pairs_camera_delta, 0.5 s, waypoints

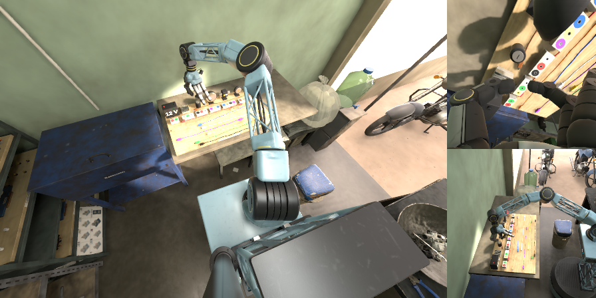R -206 -373 1053, -4 65 76, 79 49 -37, 21, tips 0 -23 158, 30 121 160, 0 21 160, -30 122 159. Camera 848, 0 -51 -86

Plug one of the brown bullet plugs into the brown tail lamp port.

position x=+49 y=+4 z=+65 rotation rx=+15.7 ry=+26.3 rz=+18.1 grip=-1 thumb thumb_x=+0 thumb_y=+0 thumb_z=+0 index index_x=+0 index_y=+2 index_z=-2 middle middle_x=+0 middle_y=+0 middle_z=+0 ring ring_x=+0 ring_y=+3 ring_z=-3
